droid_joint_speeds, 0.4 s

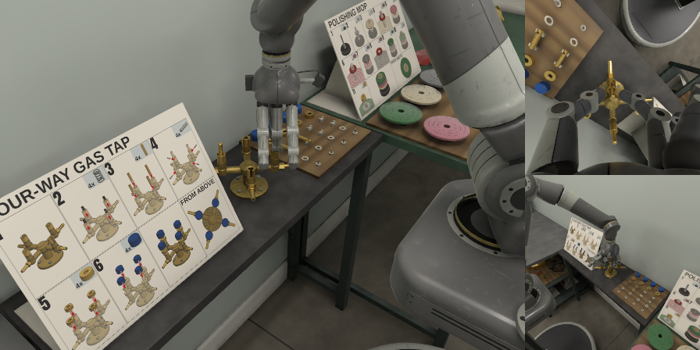R joints -28 29 -45 110 -135 -64 37, 544 -63 136, -4 4 -100, -63 77 6, 22, tips 0 -24 176, 30 125 156, 0 21 178, -30 121 160. Torso joints 699. Base. Camera 8 666 727, 49 -62 -61, -79 -62 0

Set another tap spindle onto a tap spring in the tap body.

[0.00, 0.00, 0.00, 0.00, 0.00, 0.00, 0.00, 0.91, 0.000, 0.013, 0.000, 0.000, 0.000, 0.000, 0.000, -0.014, 0.000, 0.000, 0.000, 0.000, 0.000, 0.000, 0.000, 0.000]
